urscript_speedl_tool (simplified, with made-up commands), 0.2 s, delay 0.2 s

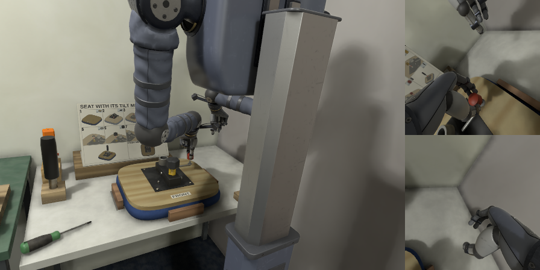R 95 368 1202, 0 100 0, 45 0 89, 41, tips 15 19 124, 24 75 125, 6 75 125, -10 40 66, -22 39 59. L -18 452 1067, 0 100 0, 13 0 -99, 22, tips 14 -26 124, 23 -64 125, 6 -64 125, -10 -43 56, -22 -42 51. Base. Camera 589, 3 31 95, 100 -8 0

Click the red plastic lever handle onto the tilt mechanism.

right: speedl(in_tool([0.000, 0.000, 0.000, 0.00, 0.00, 0.00]), a=5)
right: rq_move(148)
right: set_thumb([0.000, 0.000, 0.000])
right: set_index([0.000, 0.000, 0.000])
right: set_middle([0.000, 0.000, 0.000])
right: set_ring([0.000, 0.000, 0.000])
right: set_little([0.000, 0.000, 0.000])
left: speedl(in_tool([-0.002, 0.001, 0.023, 0.00, 0.00, 0.00]), a=5)
left: rq_move(235)
left: set_thumb([0.000, 0.000, 0.000])
left: set_index([0.000, 0.000, 0.000])
left: set_middle([0.000, 0.000, 0.000])
left: set_ring([0.000, 0.000, 0.000])
left: set_little([0.000, 0.000, 0.000])
set_base([0.000, 0.000, 0.00])
